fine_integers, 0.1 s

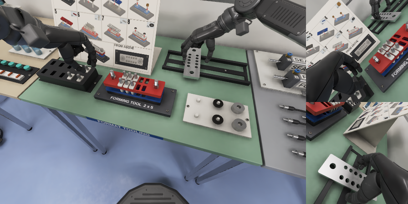R 627 -173 43, 0 0 -100, 28 96 0, 72, tips 15 3 124, 24 90 125, 6 90 125, -10 40 66, -22 39 60. L 495 198 116, 6 -5 -100, -85 53 -8, 18, tips 15 -30 125, 24 -63 126, 7 -63 125, -10 -40 65, -21 -40 59. Camera 160 0 397, 58 0 -82, 0 -100 0
62711,-17316,4251,-4506,-31079,-41,7183,1499,313,12441,2389,9005,12543,649,8986,12538,-1010,4033,6585,-2159,3873,5956,49452,19814,11601,-15107,27231,-1140,1819,1539,-3029,12472,2437,-6349,12599,669,-6347,12547,-1017,-3995,6538,-2141,-3962,5874

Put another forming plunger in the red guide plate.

62711,-17323,4227,-4505,-31077,-24,7178,1494,284,12446,2381,8985,12537,646,9005,12540,-1013,4039,6592,-2134,3866,5953,51070,25258,10083,-15128,27196,-1047,1843,1546,-3072,12476,2435,-6357,12598,668,-6394,12554,-1019,-3989,6568,-2141,-3862,5974
